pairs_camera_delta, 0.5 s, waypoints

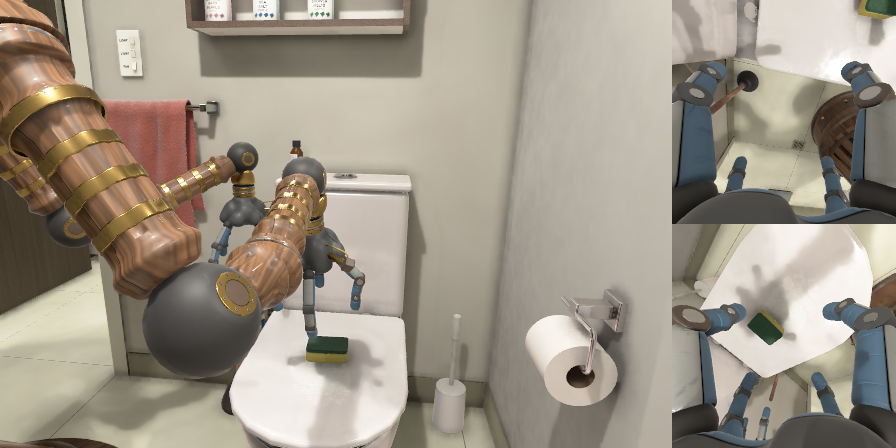R -42 168 918, 5 89 46, -100 2 8, 143, tips 0 -81 179, 82 0 179, 0 81 179, -81 0 179. L -249 99 1207, -1 97 25, 76 18 -63, 195, tips 0 110 179, 110 0 179, 0 -110 179, -110 0 179. Camera 592, 1 -97 -25

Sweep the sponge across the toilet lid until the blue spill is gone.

R: position x=-1 y=-3 z=-4 rotation rx=-0.5 ry=-0.2 rz=+0.3 grip=+1 thumb thumb_x=+0 thumb_y=+0 thumb_z=+0 index index_x=+0 index_y=+0 index_z=+0 middle middle_x=+0 middle_y=+0 middle_z=+0 ring ring_x=+0 ring_y=+0 ring_z=+0 | L: position x=+0 y=+0 z=+0 rotation rx=+0.1 ry=+0.0 rz=+0.0
